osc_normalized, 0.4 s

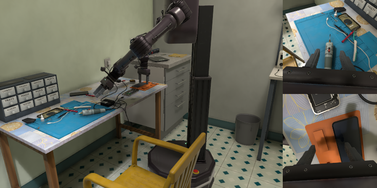R 278 -386 52, 4 3 -100, 71 -71 0, 78. L 579 155 136, 70 30 -64, 38 -92 -1, 52. Base. Camera 273 1504 603, 1 -94 -33, -100 -1 -2

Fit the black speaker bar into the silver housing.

[-0.425, -0.447, -0.012, -0.029, 0.037, -0.194, -0.41, 0.000, 0.000, 0.000, 0.000, 0.000, 0.000, 0.05, 0.000, 0.000, 0.000]
